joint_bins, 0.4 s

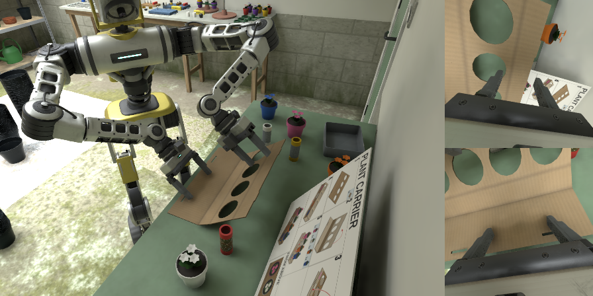R joints 83 10 -117 102 -155 48 -94, 444 97 18, 53 47 -70, 66 -75 0, 110. L joints 105 39 -125 112 -133 86 34, 514 269 120, 57 50 -65, 49 43 76, 64. Torso joints 385. Base. Camera 1078 -55 664, -74 28 -62, 38 93 -3

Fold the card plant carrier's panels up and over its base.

128 128 128 128 128 128 128 255 123 141 139 93 167 90 79 162 128 128 128 128
